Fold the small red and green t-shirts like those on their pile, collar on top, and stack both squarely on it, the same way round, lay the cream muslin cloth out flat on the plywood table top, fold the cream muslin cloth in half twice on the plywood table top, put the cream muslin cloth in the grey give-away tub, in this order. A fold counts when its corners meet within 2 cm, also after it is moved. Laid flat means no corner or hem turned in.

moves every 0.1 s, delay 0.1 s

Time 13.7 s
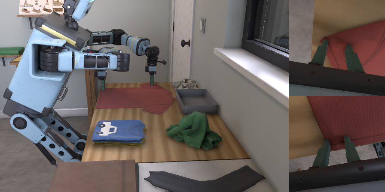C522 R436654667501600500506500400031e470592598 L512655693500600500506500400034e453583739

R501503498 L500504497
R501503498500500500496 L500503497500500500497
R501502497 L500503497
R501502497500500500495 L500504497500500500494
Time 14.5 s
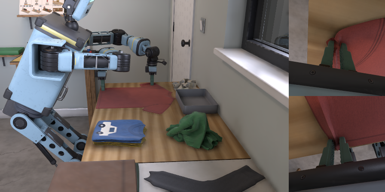C522 R436654665500600500506500400013e471592597 L513655691500600500506500400014e454583738

R501502496 L500503496
R501503497500500500497 L500504497500500500497
R501503497 L500504497
R500503497 L500503497
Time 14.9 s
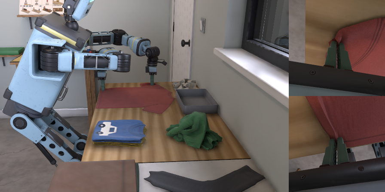C522 R436654664500600500506500400005e471592596 L513655690500600500506500400004e455583737

hold
L500504498
hold
R501502499
hold
R500503499 L500503500
hold
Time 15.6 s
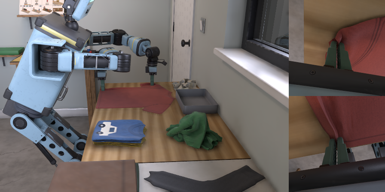C522 R436654663500600500506500400005e471592595 L513655689500600500506500400004e455583737

hold
L500504499
hold
hold
hold
L500503500
hold
hold
L500504500
hold
hold
hold
hold
hold
L500503500
hold
L500504500
hold
hold
hold
hold
hold
L500503500
hold
L500504500
hold
hold
hold
hold
hold
hold
L500503500
hold
L500504500
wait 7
L500503500
hold
L500504500
hold
hold
hold
hold
R501501499501501500500 L500497498501500500500
R501499498503501501500 L500490497503500499500
R500498498505500501500 L501484495504500497500
R500497498506500500500 L500481494505500497500
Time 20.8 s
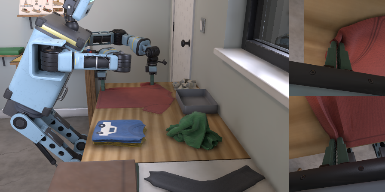C522 R436654663500600503506503400005e472592593 L513653688501600503506503400004e456581736

R500495498506500500500 L500481493505500497500
R500495498506500501500 L501480491505500497500
R501495497507500501500 L501480489506500497500
R500495496508501501500 L501480487506499497500
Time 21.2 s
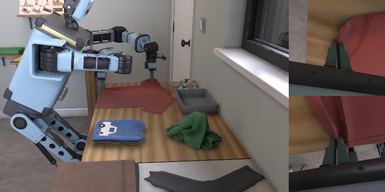C522 R436652662499599513506513401004e474593587 L513644685506599510507510401004e457575733

R500495496508501501500 L500482484507499497500
R500495496507500501500 L501482482507500497500
R501496495507500500500 L501485480507500497500
R501496495507500500500 L501488480507499497500
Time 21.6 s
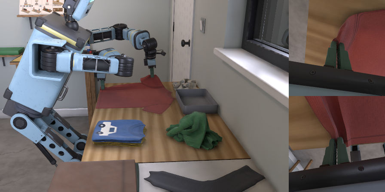C522 R436650660498597524505524403004e475594580 L514636677511597520508519402004e461570725

R500497494507500501500 L501491480506499497500
R500497495507500501500 L502492480506499497500
R500498494506500500500 L501495481506499497500
R500498494506500500500 L501496482505499498500
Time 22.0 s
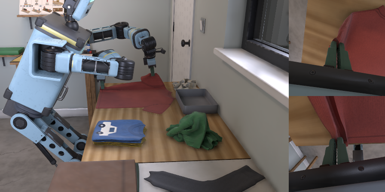C522 R436648658498594534505534406004e476596572 L514632669515595529510528404004e464568715

R500499495505500500500 L501497483504499498500
R500500496504500501500 L501498485504499498500
L500500491
R500500499501500500500
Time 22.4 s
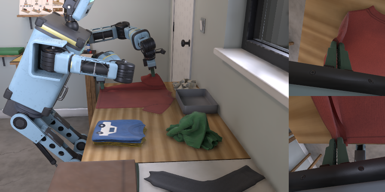C522 R436648656497592540505540408004e476597567 L514631662517592535512533406004e466567708

L500500501
hold
hold
hold
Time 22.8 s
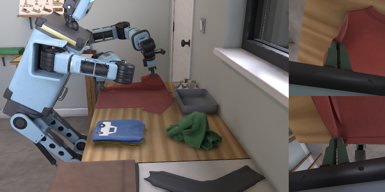C522 R436648656498591540505540409004e476597567 L514631662517592535513533406004e466567708

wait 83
L500500499
R500500499502500500500 L500501494502500499500
R501500497503500500500 L501502489503499499500
R501500495504500500500 L501503485504499499500
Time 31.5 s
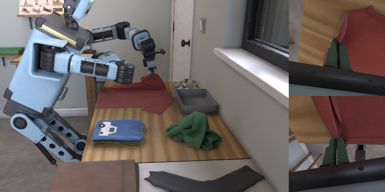C522 R436648656498591542505542409004e476598565 L514631660518591536513534407004e467567705

R500501495505500501500 L501503484504499498500
R500501495505500501500 L501505483504499498500
R500501495505500500500 L501506482505499498500
R500501494506500500500 L501508481505499498500
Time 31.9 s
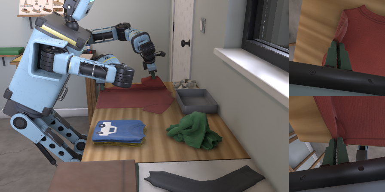C522 R437648653497588548504548412004e475601559 L515633653519589542516540409004e468569694

R500501494507500501500 L501508480504499498500
R501502495506500501500 L501510481504499498500
R501502495506500500500 L501512481505499498500
R500502495506500500500 L501514482505499499500
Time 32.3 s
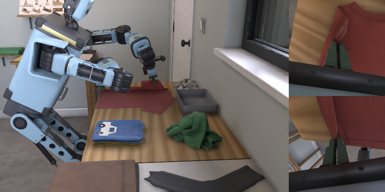C522 R437649651496583556504556417004e473605551 L515637645521585548518545413004e468573682

R500503495506500500500 L501514483504499499500
R500503495506500501500 L501515485503499499500
R500502496506500501500 L501515487503499499500
R500502497505500500500 L501514489503499499500
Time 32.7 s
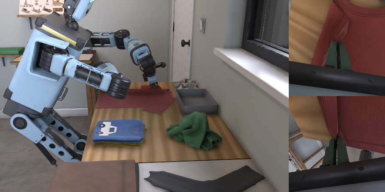C522 R437650649496578563504563423004e470608543 L516643638521582554520550416004e467578671

R500502497505500500500 L500510493503500499500
hold
L500501500
hold
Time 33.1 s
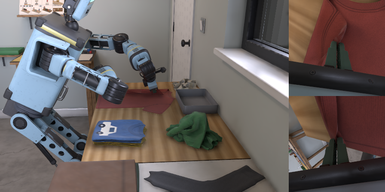C522 R437651648496574567504567426004e468610540 L516647635522580556521553418004e466581668

hold
hold
hold
hold
R500499500500500500503 L500500500498500500503
